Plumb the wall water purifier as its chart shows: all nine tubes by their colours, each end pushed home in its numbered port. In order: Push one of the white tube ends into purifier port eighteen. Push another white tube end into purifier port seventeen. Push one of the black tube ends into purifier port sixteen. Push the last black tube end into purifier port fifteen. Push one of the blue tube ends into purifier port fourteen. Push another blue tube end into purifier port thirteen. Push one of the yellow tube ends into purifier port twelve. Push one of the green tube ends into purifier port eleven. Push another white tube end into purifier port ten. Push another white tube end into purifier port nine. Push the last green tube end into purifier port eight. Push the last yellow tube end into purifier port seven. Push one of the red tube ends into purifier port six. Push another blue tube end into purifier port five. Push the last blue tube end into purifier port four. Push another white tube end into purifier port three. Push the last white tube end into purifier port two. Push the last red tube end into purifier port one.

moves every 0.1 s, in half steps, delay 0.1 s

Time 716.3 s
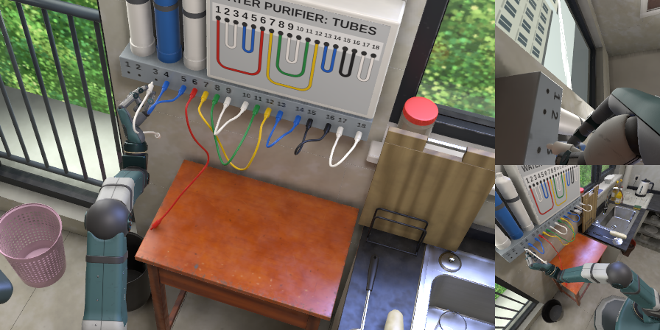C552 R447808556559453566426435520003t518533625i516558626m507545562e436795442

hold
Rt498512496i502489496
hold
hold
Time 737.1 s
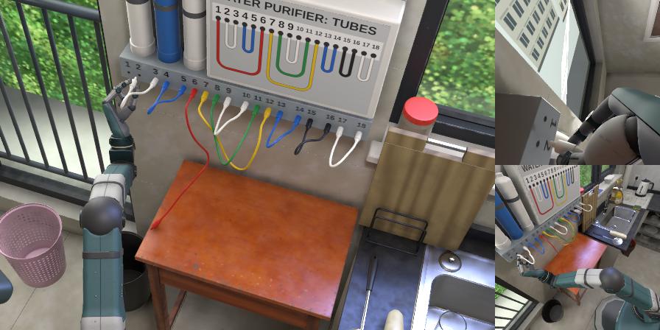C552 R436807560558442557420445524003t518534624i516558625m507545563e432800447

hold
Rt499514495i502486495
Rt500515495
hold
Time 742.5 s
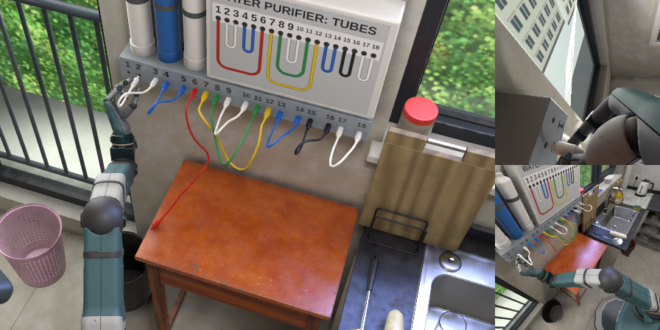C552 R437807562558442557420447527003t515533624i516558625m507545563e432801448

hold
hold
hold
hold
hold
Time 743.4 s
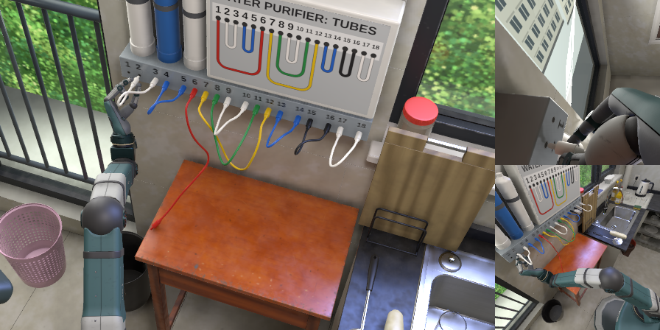C552 R437807562558443558420446527003t515534624i516559626m507545563e432801448

R505500514
R505502514
hold
Rt502513496i502486495
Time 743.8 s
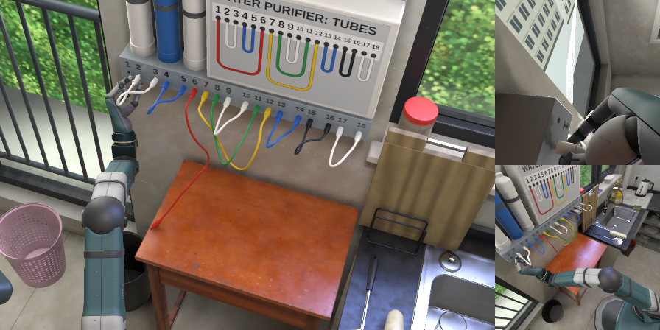C552 R438807565558443558420446527003t515534624i516559626m507545563e433802449

Rt502515495i502484494
Rt503518494i503481493
R503500502499500502500t503523490i504476489
R505500506499496504500t504529487i506471485
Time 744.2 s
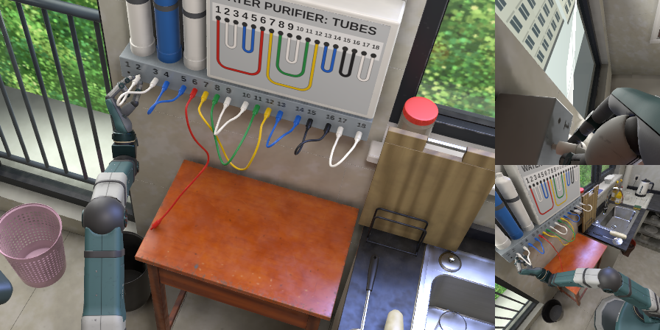C552 R438807565558443558420445527002t515534624i516558625m507545563e433802449

R507500510500494507500
R509504514
R509504514t505529487
R511506516
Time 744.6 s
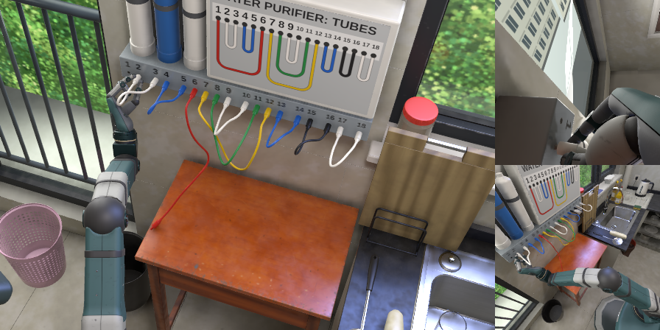C552 R438807566558445560421443524001t513535623i516558625m507545563e433803450

R511506516
R511506516
R514506515
hold
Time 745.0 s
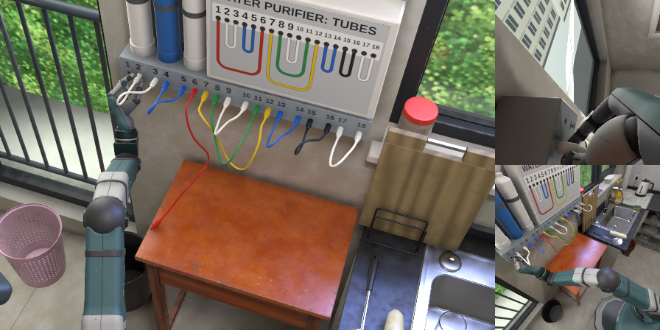C552 R439807567558445560421443524001t513536623i516559625m507545563e433804450

R510506510t507527488
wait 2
R507504500498496503500
R505504494498492506500t505521492i504477490
R505504494t501507498i501492498
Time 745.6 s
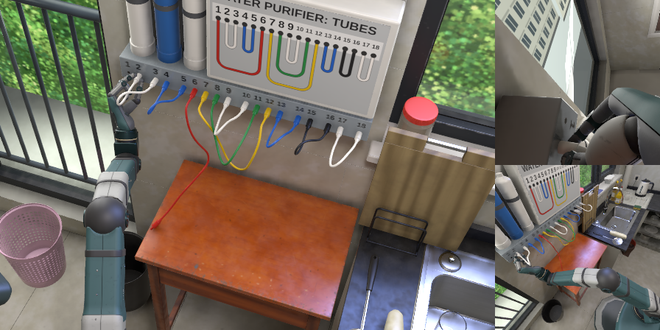C552 R439807567558445560422442523001t514536623i516559625m507545563e433804450

R505506496499498502500t499499500i499501500
Rt498496500i498502500
Rt499494500i499503499
Rt500493501i500503499m500498503
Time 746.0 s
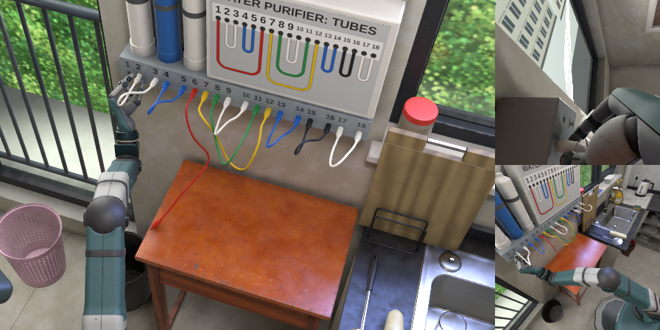C552 R440808566558447562422441521004t514535623i516564626m507545563e433803450

Ri499503499m500499504
Rt501496501m500499508
R500500497
R490506490500496503500t501498500m500500503
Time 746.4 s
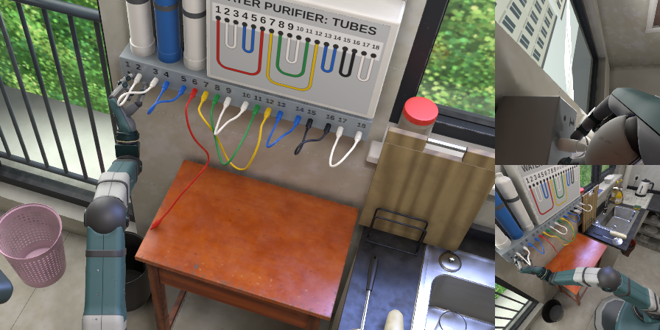C552 R440808566558447562422441522012t514528624i515568625m507543569e433803449

R481516478499492504500t500498500m499500502
R472528464495492504500t500498500m499500502
R469536451489492502500
R473542437472488504500m500500502
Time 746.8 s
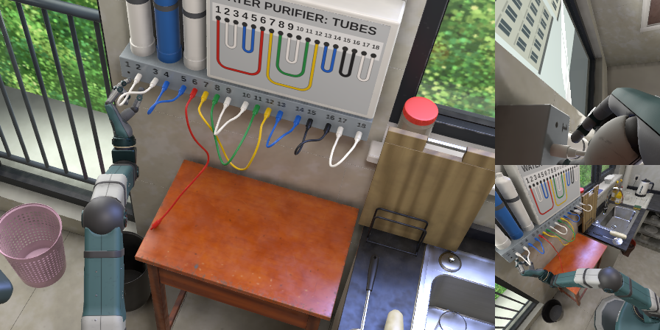C552 R436812562556449565423439519014t515526624i515568625m506543572e432801448

R478542423456484509500
R485540414444482515500
R490542414437482520500m500501501
R493544420435484523500
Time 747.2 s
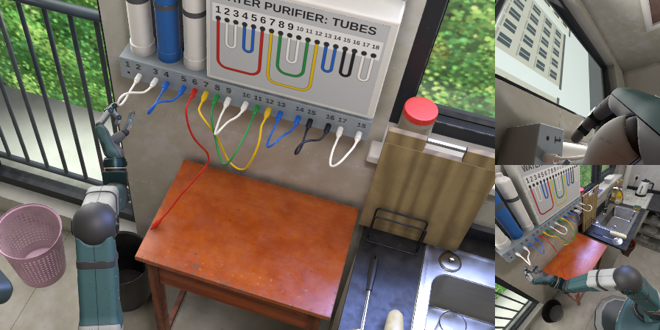C552 R431821548551472581424441528015t515526624i515568625m506543573e431787433

R496548426433488525500t500501500i500499500
R503552437433492525500
R507556448435498526500
R514560458434502528500
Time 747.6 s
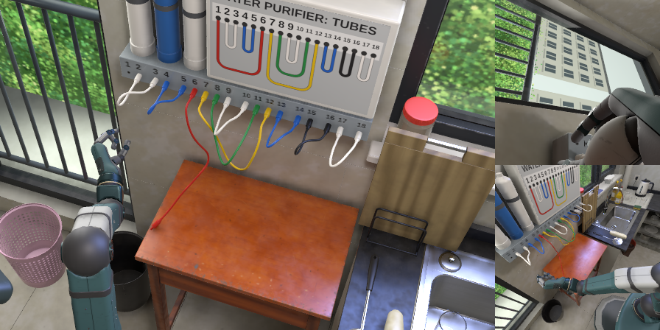C552 R429833533544520587431445547015t515526624i515568625m506544574e432775409

R519566469434508528500
R524568478435512526500
R529572485435516526500
R531572489436520524500
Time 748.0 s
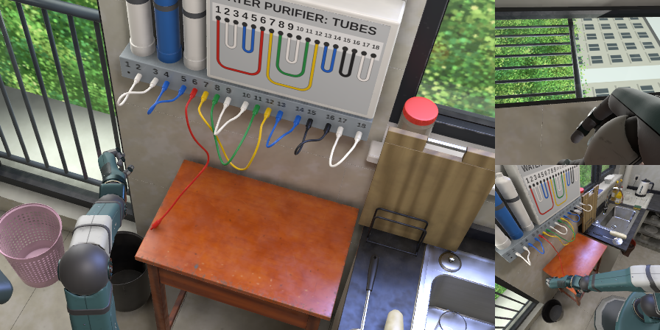C552 R432848525539564566443460572014t515527624i515568625m506544574e433772399

R533574493436522524500
R533576493437526523500
R534578495437528523500
R534580498439530521500
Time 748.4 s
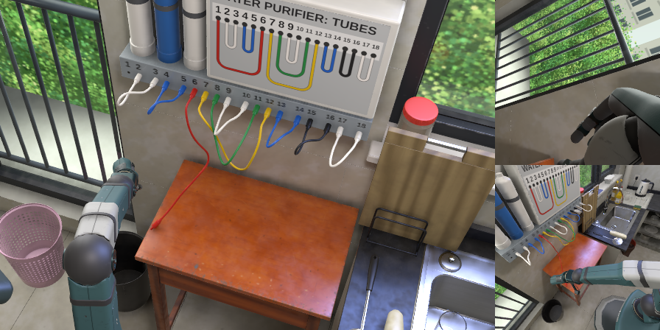C552 R439866521530593520464492593014t515527624i515568625m506544574e435775411

R534580501441532518500
R534578508445530516500
R530574513450528513500
R528564516457524510500
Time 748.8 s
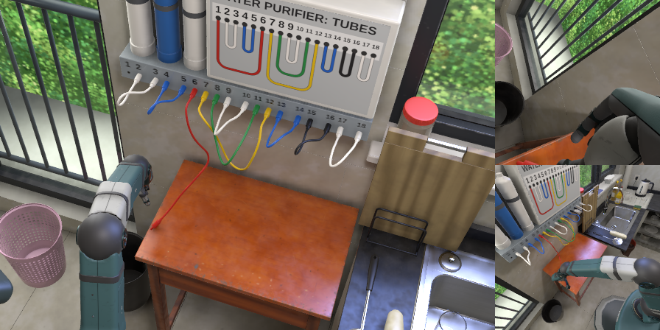C552 R444881520518596481481522596014t515527624i515568625m506544574e437782426

R522552514467520507500
R516538512476516505500
R511526508485510504500
R506514505492506501500
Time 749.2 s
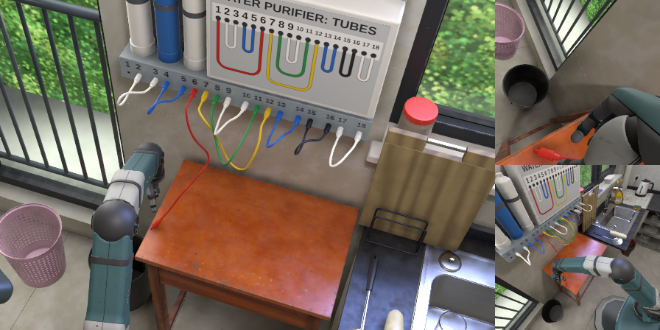C552 R448892522508589455493545589014t515527624i515568625m506544574e441794441

R503504500497502500500
hold
hold
R500512500
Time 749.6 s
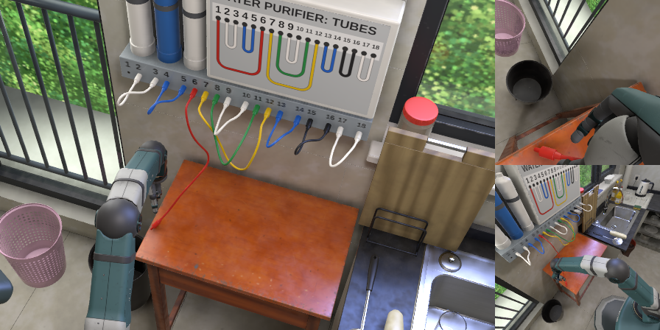C552 R449893523506587452495549587014t515527624i515568625m506544574e441796443

R500528497498498499500
R502544494497500500500
R503552490
R504548488497502500500
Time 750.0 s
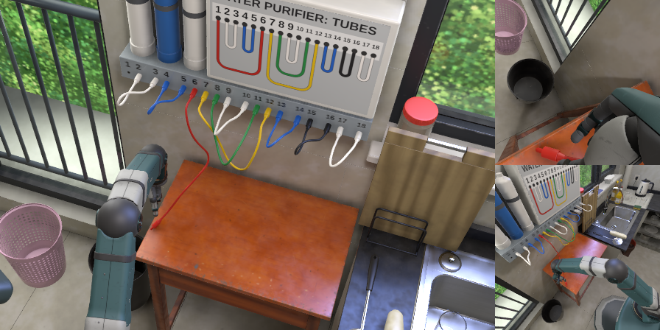C552 R449898522506587451495549587014t515527624i515568625m506544574e442798445

R502536487
R502528487
R502522487
R502512491
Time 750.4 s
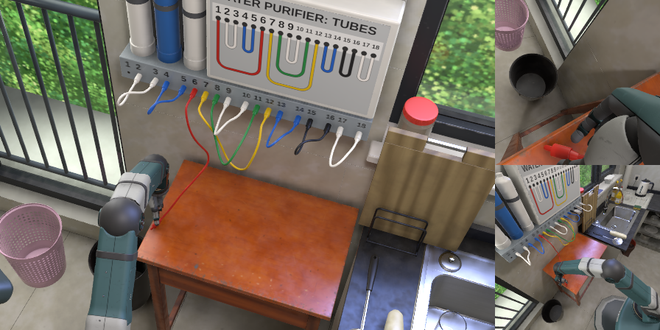C552 R450907520505586450495551586014t515527624i515568625m506544574e442800447

hold
hold
Rt500505500i500495500
hold
R499500502t500505500i500494500
